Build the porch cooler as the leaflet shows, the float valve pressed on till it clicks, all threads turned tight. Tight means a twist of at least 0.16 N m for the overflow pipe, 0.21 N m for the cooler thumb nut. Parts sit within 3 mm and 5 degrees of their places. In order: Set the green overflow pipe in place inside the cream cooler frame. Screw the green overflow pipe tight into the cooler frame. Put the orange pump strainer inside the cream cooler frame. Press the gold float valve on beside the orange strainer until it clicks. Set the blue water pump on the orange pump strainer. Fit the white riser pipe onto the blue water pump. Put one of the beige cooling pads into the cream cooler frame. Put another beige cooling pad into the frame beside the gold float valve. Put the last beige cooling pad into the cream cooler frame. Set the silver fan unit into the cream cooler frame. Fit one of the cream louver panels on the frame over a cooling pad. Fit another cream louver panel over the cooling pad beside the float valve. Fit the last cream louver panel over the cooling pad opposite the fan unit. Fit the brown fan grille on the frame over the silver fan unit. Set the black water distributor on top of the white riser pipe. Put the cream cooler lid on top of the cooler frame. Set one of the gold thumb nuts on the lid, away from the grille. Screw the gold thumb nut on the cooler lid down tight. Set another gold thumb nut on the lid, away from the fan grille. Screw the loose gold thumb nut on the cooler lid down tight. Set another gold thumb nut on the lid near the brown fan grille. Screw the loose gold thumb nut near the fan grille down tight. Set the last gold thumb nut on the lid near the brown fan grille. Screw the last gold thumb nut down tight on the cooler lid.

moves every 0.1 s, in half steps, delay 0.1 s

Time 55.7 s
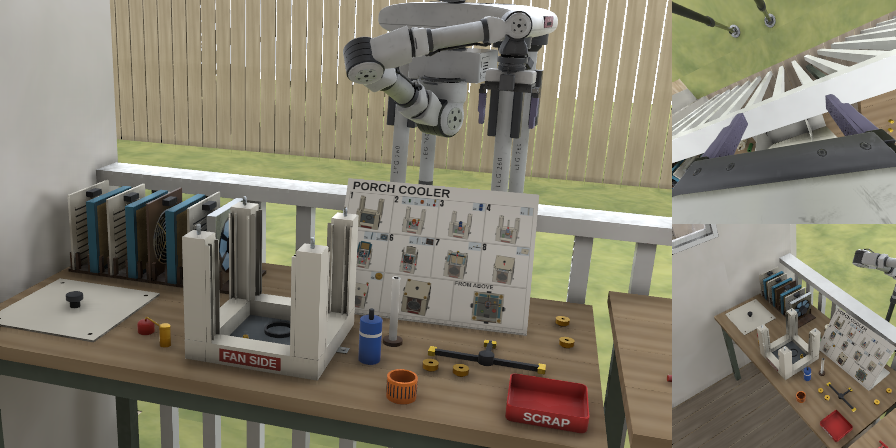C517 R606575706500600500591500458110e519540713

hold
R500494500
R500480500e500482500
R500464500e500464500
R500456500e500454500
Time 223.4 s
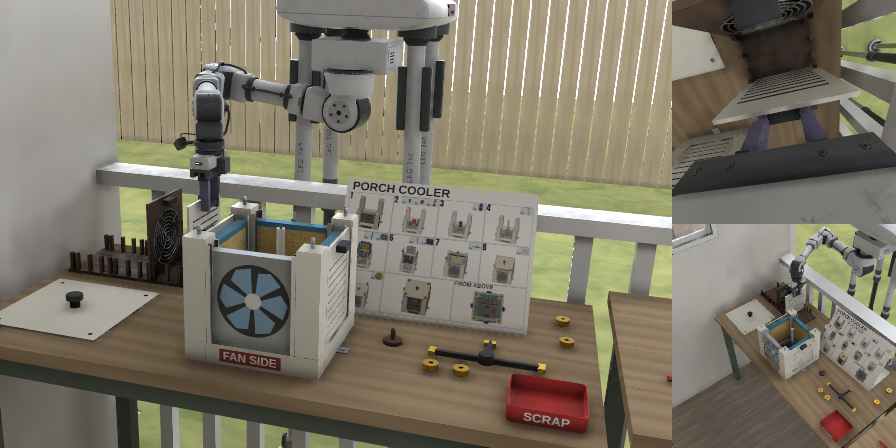C517 R431624678500600501527499596039e424562768

R500380500
R500366500
R501364498
R507368494500494500500e514446484
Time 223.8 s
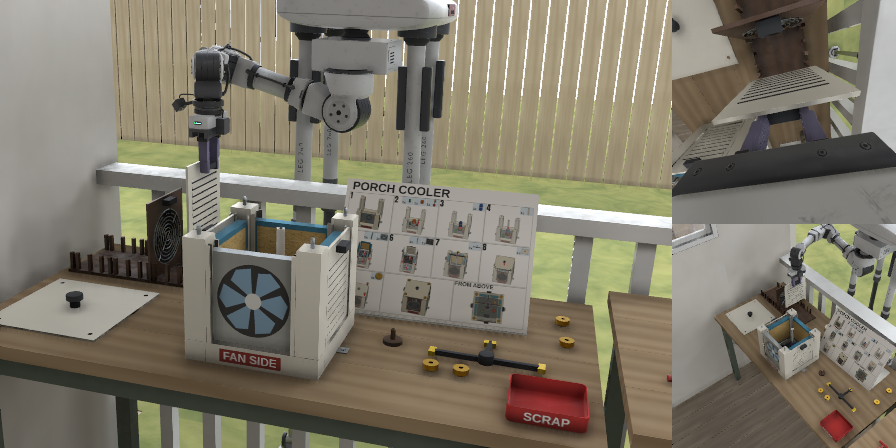C517 R431603678500600501527499596039e427551768

R515372485500486500500
R534388469500472500500
R553408451500458500500
R568436436500444500500
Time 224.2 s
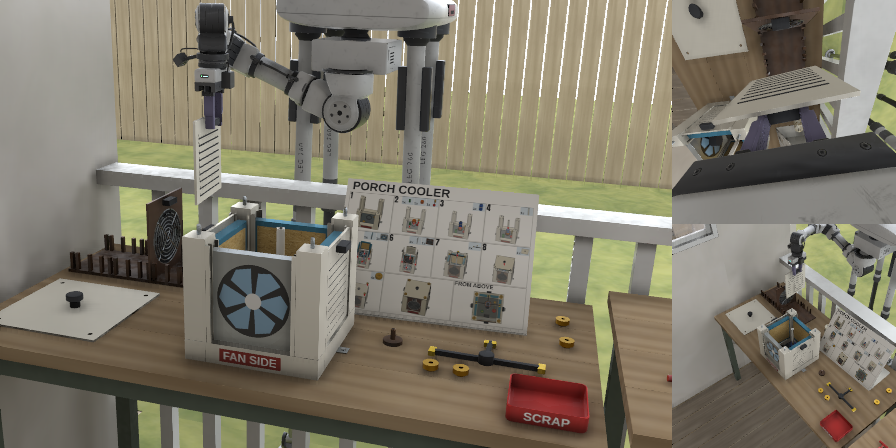C517 R436575673501600501514499599039e429540763

R577458427500434500500
R583472423500430500500
R583476423500430500500
R583478423498430499500
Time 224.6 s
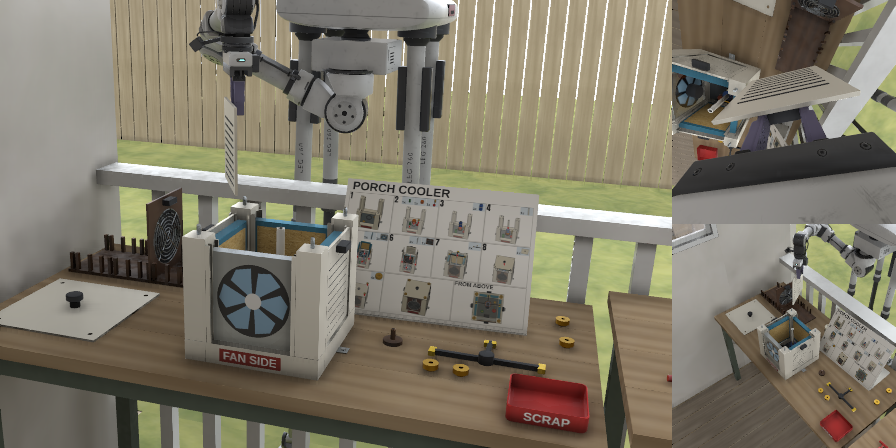C517 R452566659501600501468499595039e429535744

R583478423498430499500
R583480423498430499500
R582480425499432502500
R575480431499438502500e533504403
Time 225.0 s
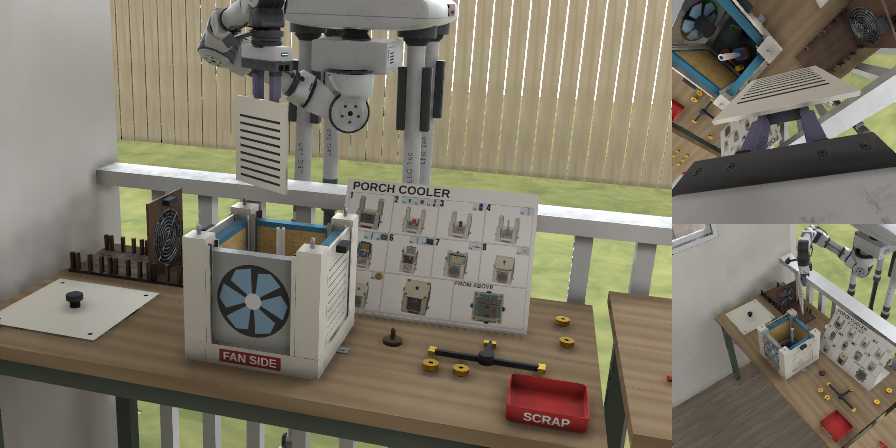C517 R467562645501600501430500572039e432535723

R566482440498446499500
R553490449498454499500
R542500460500464500500
R529518474500476500500
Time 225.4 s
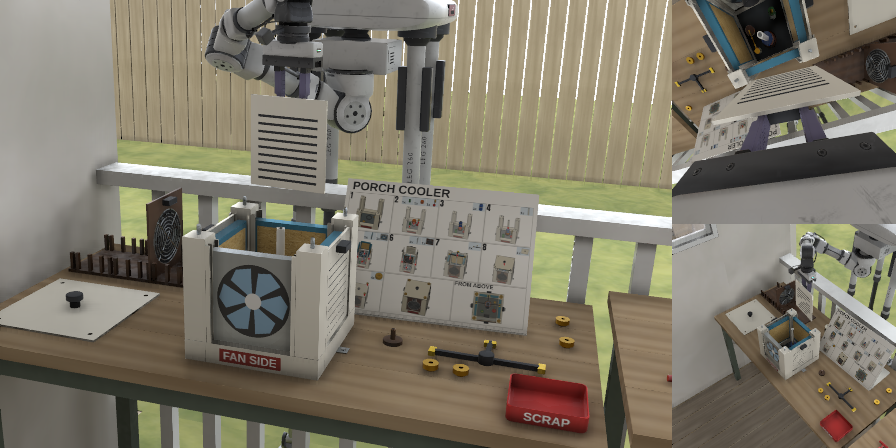C517 R481559632500600501408500539039e439535705

R518534484500486500500
R508534493498492499500
R503522499
R499510502
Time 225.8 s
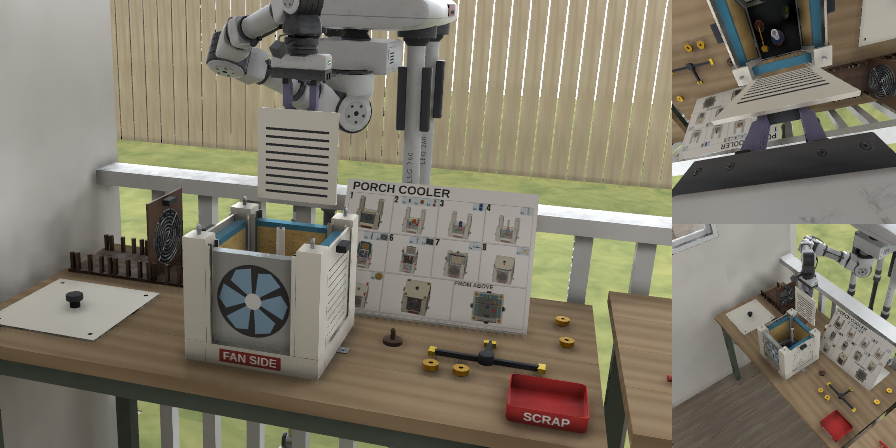C517 R485565628500600501404500526039e440538700

R499506502
R498502499
hold
R500498500
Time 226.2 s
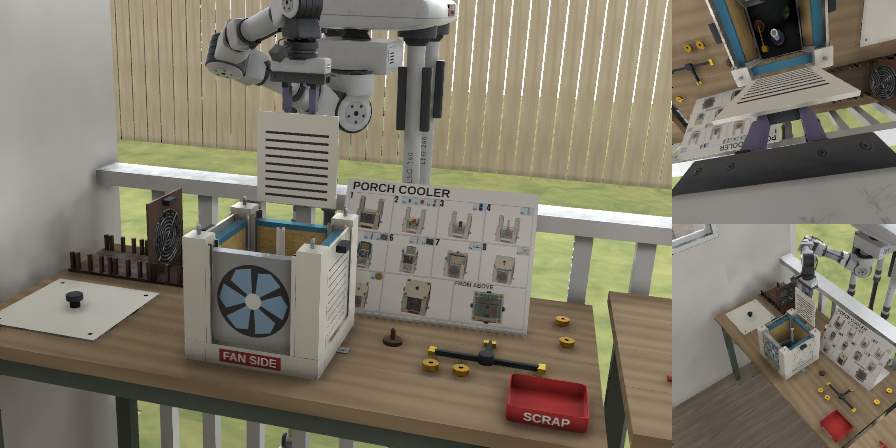C517 R485566628500600500404500527039e439539700

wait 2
R500504500
R500508500
R500512500
R500512500
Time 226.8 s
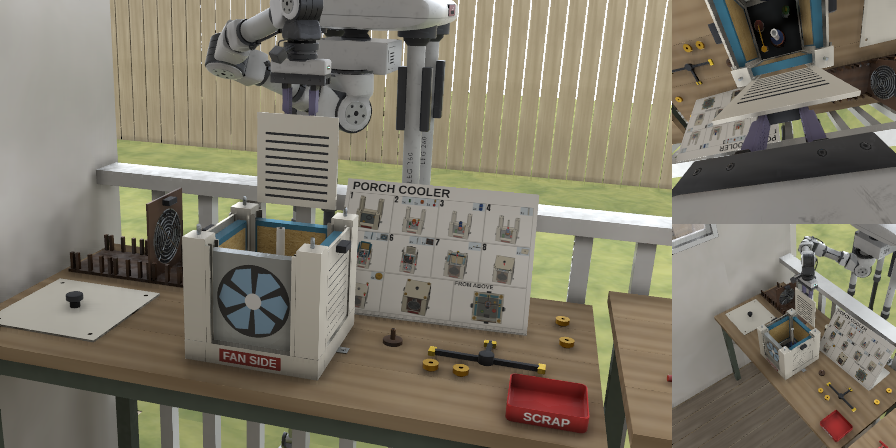C517 R485567628500600500404500527039e439539700

R500512500
R502510501
hold
hold
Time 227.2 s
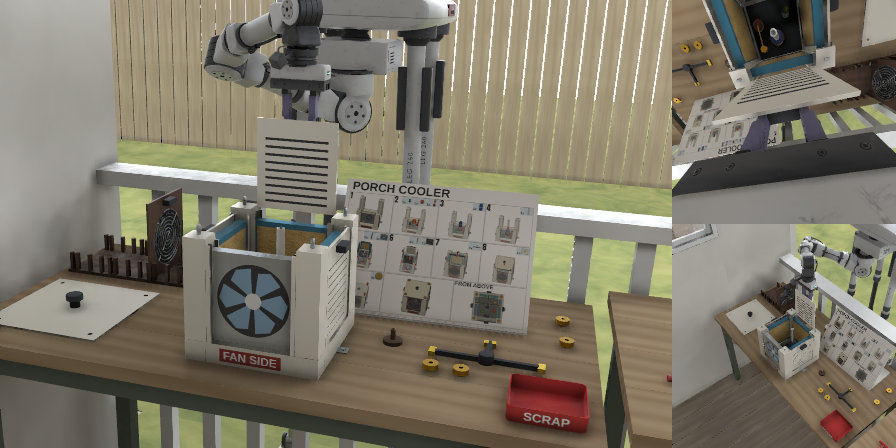C517 R485570628500600500404500527039e438541700

hold
R500510500
R500524500
R500540500
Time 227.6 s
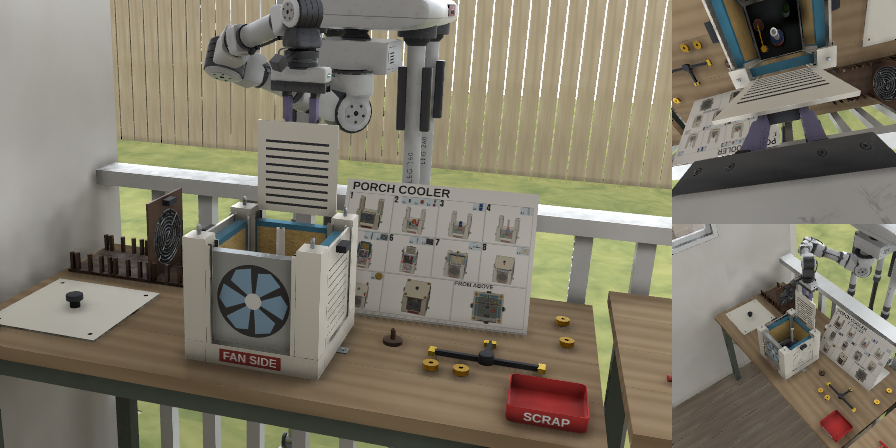C517 R485572628500600500404500527039e438541700

R498550499
R497570501
R499588502
R500598500
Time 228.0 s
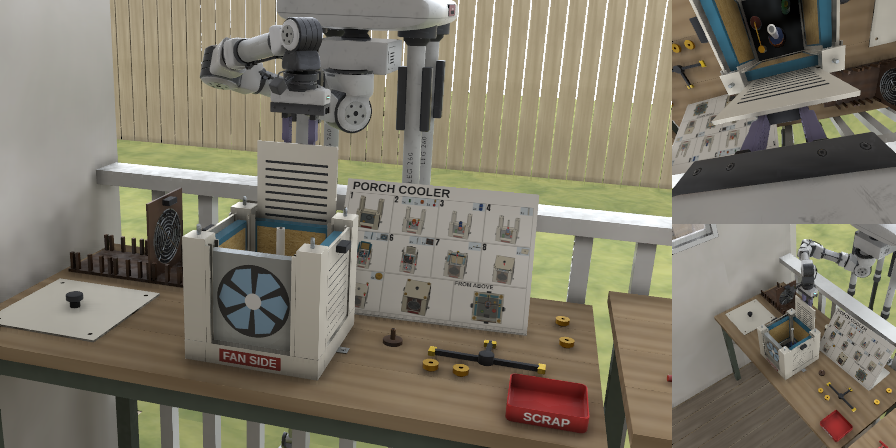C517 R485581628500600500404500527039e436546701

R501598498
R500598500e488552497
R500598500e487556501
R500588500
